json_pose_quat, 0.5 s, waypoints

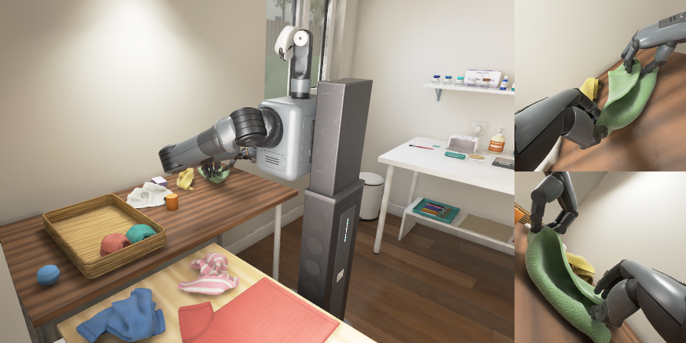R 648 -176 780, 42 46 -78, 53 57 62, 21, tips 17 28 123, 25 65 125, 6 66 124, -14 64 121. L 537 -27 812, 0 0 -100, -100 -3 0, 0, tips 19 -43 122, 25 -59 125, 6 -55 123, -13 -52 121. Base. Camera -560 910 1378, 61 -70 -36, -75 -66 2
{"right": {"position": [0.648, -0.176, 0.780], "rotation": [0.117, 0.343, 0.880, 0.308], "gripper": 0.021, "thumb": [0.017, 0.028, 0.123], "index": [0.025, 0.065, 0.125], "middle": [0.006, 0.066, 0.124], "ring": [-0.014, 0.064, 0.121]}, "left": {"position": [0.537, -0.027, 0.812], "rotation": [0.000, -0.719, 0.695, -0.003], "gripper": 0.000, "thumb": [0.019, -0.043, 0.122], "index": [0.025, -0.059, 0.125], "middle": [0.006, -0.055, 0.123], "ring": [-0.013, -0.052, 0.121]}, "base": [0.000, 0.000, 0.000]}

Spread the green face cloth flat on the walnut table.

{"right": {"position": [0.649, -0.174, 0.778], "rotation": [0.122, 0.341, 0.876, 0.319], "gripper": 0.005, "thumb": [0.017, 0.036, 0.123], "index": [0.025, 0.055, 0.125], "middle": [0.006, 0.057, 0.125], "ring": [-0.014, 0.054, 0.121]}, "left": {"thumb": [0.019, -0.055, 0.117], "index": [0.024, -0.047, 0.121], "middle": [0.006, -0.053, 0.122], "ring": [-0.013, -0.053, 0.121]}}
